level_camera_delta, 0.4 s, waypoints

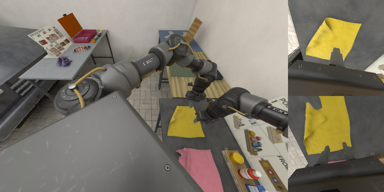R 357 586 261, 0 99 12, 100 0 -2, 42. L 341 589 382, 0 98 -19, 100 0 -2, 0. Base. Camera 710, 0 78 63, 100 0 0

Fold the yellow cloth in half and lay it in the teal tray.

R539597527511499500500 L517595473486499501501 B500500500
